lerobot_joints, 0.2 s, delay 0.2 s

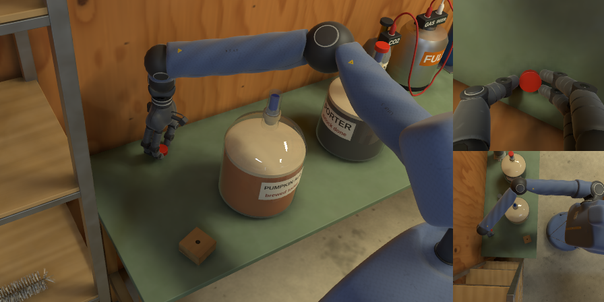R joints 104 -6 -121 63 -67 26 35, 892 172 722, 0 0 -100, -58 81 0, 35, tips 0 -28 177, 15 29 178, -15 30 178. Torso joints 488. Camera -181 530 1844, 62 -34 -71, -40 -91 9
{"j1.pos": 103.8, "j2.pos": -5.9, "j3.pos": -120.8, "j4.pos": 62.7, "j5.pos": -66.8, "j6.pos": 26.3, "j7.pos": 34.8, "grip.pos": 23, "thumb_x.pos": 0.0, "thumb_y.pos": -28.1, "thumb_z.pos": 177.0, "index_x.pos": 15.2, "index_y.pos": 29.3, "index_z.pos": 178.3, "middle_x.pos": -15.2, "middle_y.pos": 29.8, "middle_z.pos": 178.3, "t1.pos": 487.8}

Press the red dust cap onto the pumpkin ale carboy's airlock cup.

{"j1.pos": 104.0, "j2.pos": -5.9, "j3.pos": -120.8, "j4.pos": 62.8, "j5.pos": -67.0, "j6.pos": 26.3, "j7.pos": 34.8, "grip.pos": 11, "thumb_x.pos": 0.0, "thumb_y.pos": -2.8, "thumb_z.pos": 167.1, "index_x.pos": 15.2, "index_y.pos": 9.9, "index_z.pos": 172.3, "middle_x.pos": -15.2, "middle_y.pos": 10.5, "middle_z.pos": 172.3, "t1.pos": 487.6}
